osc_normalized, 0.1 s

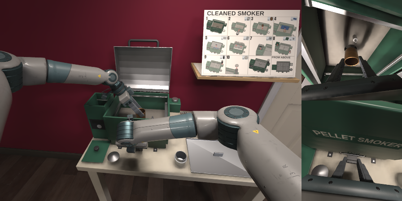R 578 218 29, 46 8 -89, 18 -98 0, 39. L 730 245 147, 27 -46 -85, 86 51 0, 55. Base. Head 15 32. Camera 143 26 613, 82 22 -53, 26 -97 0

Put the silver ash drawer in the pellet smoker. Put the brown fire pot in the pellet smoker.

[0.012, 0.002, -0.004, 0.000, 0.000, 0.000, 0.54, 0.000, 0.000, 0.000, 0.000, 0.000, 0.000, 0.29, 0.000, 0.000, 0.000, 0.000, 0.000]
